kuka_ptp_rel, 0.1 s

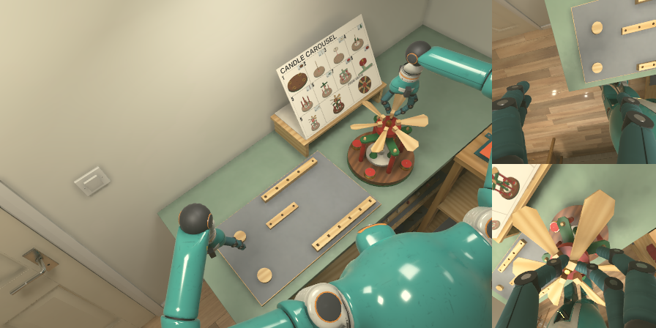R joints 124 72 -112 77 126 -82 137, 530 -317 251, 2 13 -99, -43 -89 -12, 23, tips 0 -15 146, 12 41 146, -12 7 145. L joints 116 117 -76 121 -61 108 -58, 270 418 314, 1 1 -100, 0 -100 -1, 126, tips 0 75 145, 12 -74 147, -12 -74 147. Torso joints 477. Base. Camera -156 355 1286, 57 -10 -82, -37 -92 -14

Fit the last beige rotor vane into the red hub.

R: PTP_REL {A1 -0.06, A2 0.21, A3 -0.09, A4 0.71, A5 -0.65, A6 0.48, A7 -0.15}
R: GRIP(7.6)
